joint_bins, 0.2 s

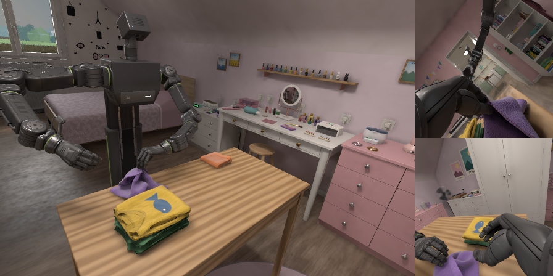R joints 85 85 -109 96 165 -33 -26, 490 -340 1002, 0 83 -56, 100 0 0, 24, tips 13 21 104, 17 57 105, 4 58 105, -11 58 102, -23 59 92. L joints 44 10 -63 73 111 -41 -80, 471 -168 906, 5 -62 -78, 12 78 -62, 0, tips 12 -32 106, 16 -45 106, 3 -45 108, -10 -38 102, -23 -40 92. Torso joints 764. Base. Camera 1243 -529 1387, -67 64 -37, 66 74 8

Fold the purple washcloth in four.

128 128 128 128 128 128 128 76 128 128 128 128 128 128 128 128 128 128 128 128 128 128 128 128 128 128 128 128 128 128 0 128 128 128 128 128 128 128 128 128 128 128 128 128 128 128 128 128 128 128
